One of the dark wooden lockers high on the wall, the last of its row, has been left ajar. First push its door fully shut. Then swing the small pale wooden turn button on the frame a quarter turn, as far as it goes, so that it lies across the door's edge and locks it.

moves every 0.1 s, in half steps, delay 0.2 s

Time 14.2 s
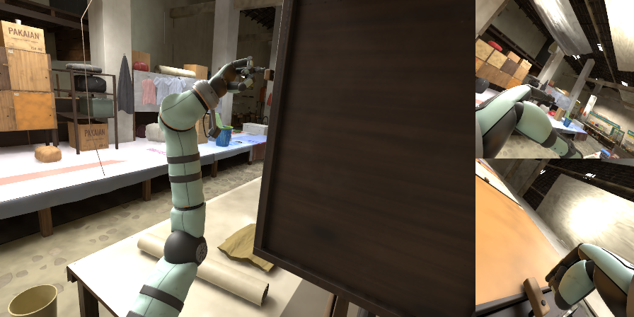C515 R508487388594474477497427569000t517537567i515540604m505537562e477583365 L315534374566504575570534437081t513510603i518411604m503411605e270601296

R407546505
R431536500
R455524500
R482510499
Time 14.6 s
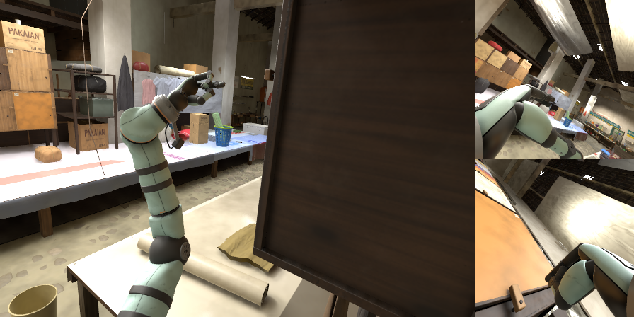C515 R486497390594474478496427569000t517537567i515539604m505537562e467591372 L315534374566504575570534437081t513510603i518411604m503411605e270601296

R499500496
hold
hold
hold
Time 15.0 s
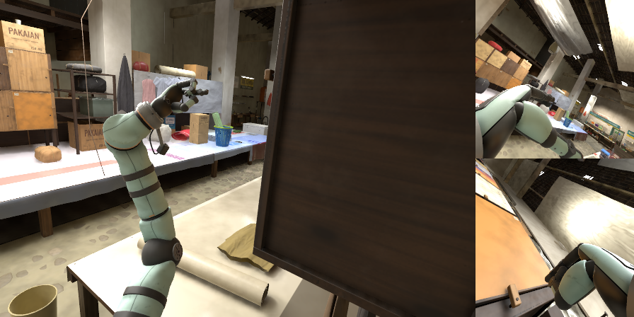C515 R480500391594474477497427569000t517537567i515539604m505537562e463594374 L315534374566504575570534437081t513510603i518411604m503411605e270600296

L502498498
hold
hold
hold
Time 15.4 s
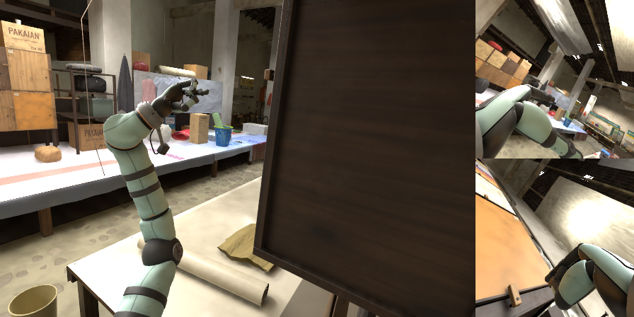C515 R480500391594474477497427569000t517537567i515539604m505537562e463594374 L315534374566504575570534437081t513510603i518411604m503411605e270601296

hold
hold
hold
hold
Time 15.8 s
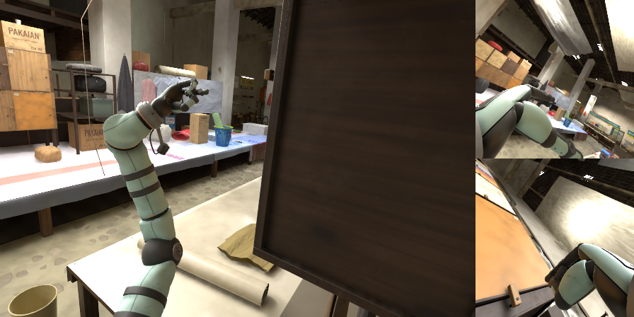C515 R480500391594474477497427569000t517537567i515539604m505537562e463594374 L315534374566504575570534437081t513510603i518411604m503411605e270601296

hold
hold
hold
hold
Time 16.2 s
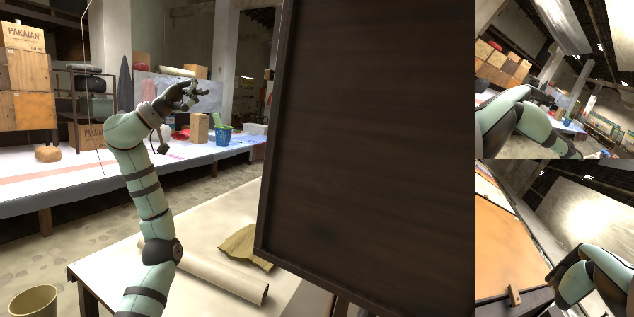C515 R480500391594474477497427569000t517537567i515539604m505537562e463594374 L315534374566504575570534437081t513510603i518411604m503411605e270601296

done
